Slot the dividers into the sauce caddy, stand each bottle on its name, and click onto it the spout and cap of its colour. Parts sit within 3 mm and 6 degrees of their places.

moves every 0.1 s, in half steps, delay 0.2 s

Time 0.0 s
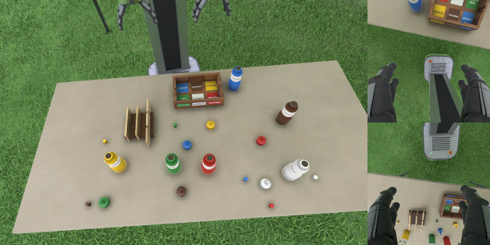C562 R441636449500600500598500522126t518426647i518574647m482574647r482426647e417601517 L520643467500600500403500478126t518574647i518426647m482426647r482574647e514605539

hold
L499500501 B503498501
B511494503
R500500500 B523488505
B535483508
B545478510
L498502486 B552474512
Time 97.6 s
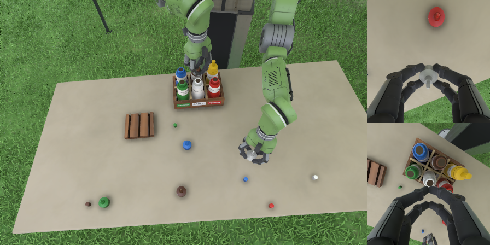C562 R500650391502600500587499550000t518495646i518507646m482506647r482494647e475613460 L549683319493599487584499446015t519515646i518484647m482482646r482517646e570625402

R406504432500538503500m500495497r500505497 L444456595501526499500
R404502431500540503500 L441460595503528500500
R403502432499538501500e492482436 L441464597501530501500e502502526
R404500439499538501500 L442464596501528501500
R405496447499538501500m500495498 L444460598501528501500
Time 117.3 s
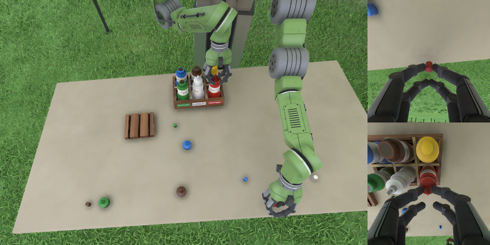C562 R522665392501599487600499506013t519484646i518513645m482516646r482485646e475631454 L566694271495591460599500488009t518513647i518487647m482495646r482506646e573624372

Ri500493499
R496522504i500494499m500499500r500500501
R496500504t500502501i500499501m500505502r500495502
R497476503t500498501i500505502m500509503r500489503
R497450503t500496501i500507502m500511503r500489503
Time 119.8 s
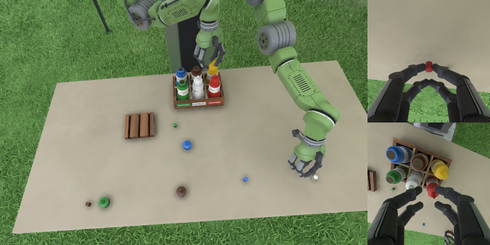C562 R514652403505599489590500543024t519480647i518520646m482520647r482480646e451623444 L600694307510591461597501526009t518513647i518487647m482495646r482506646e569624401

B490452575
B491457569
B491462561
B492468551
B493474541
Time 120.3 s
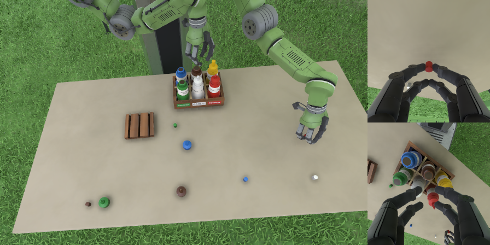C562 R506652409509599491576500565024t519480647i518520646m482520647r482480646e434623430 L614694339520591465586500551009t518513647i518487647m482495646r482506646e560624422

B495481530
B497489518
hold
hold
hold
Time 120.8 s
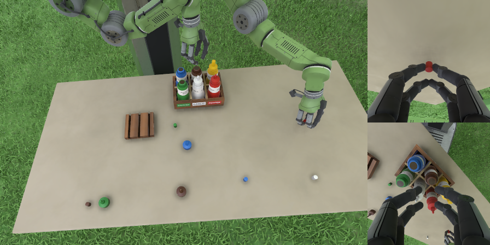C562 R501652410510599492568500574024t519480647i518520646m482520647r482480646e427623423 L618694354524591468580500561009t518513647i518487647m482495646r482506646e553624431

hold
hold
hold
hold
hold
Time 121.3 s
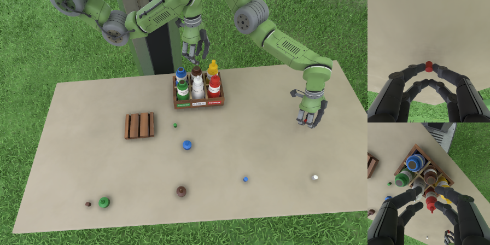C562 R502652411509599492568500574024t519480647i518520646m482520647r482480646e427623423 L618694354524591468580500560009t518513647i518487647m482495646r482506646e553624432

hold
R495498474t500498500i500502500m500502500r500498500 L481482509500504500500
R489496442t500496500i500504500m500505500r500495500 L459462517500510500500
R483494412500502500500i500504500 L434448527500518500500
R480496395m500503500r500497500 L420442532500522500500
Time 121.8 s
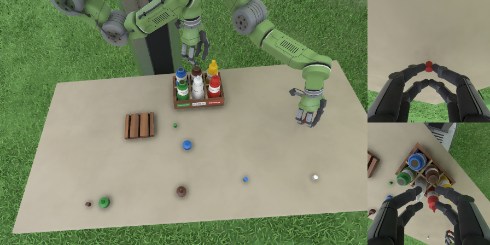C562 R502652407509599492568500574026t519479647i518521646m482521647r482479646e427623423 L616692355523592467581500559009t518513647i518487647m482495646r482506646e552625433

R479500385499502499500 L410444536500524500500
R480506383 L406450537500526500500
R480512383497502500500 L403456540500528500500
R480516383 L401460541501528501500
R480520383497502500500 L401460541501528501500
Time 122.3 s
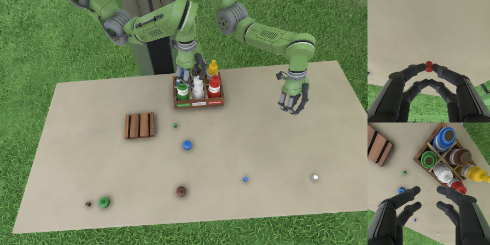C562 R497652379510599492569499573032t519476647i518524646m482524647r482476646e431622422 L595678363517591463591500542009t518513647i518487647m482495646r482506646e539635445

R482522382497504500500 L403456540501528501500
R482524385 L404452539501528501500
R482524385 L406448537501528501500
R480530386497502500500 L407444536501528501500
R479534388 L408442537501528501500
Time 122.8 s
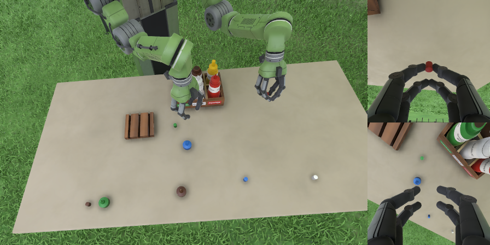C562 R493658349509599492570499571032t519476647i518524646m482524647r482476646e441624411 L570667373508591460598500519009t518513647i518487647m482495646r482506646e527639457

R479538391496502498500 L406446537500528500500
R479540391496502498500e517498431 L404452539499528501500
R480544392e517494428 L400462540501528501500
R482546393497502500500e516492424 L398470541501528501500
R484552396e513488424 L398482541501526501500
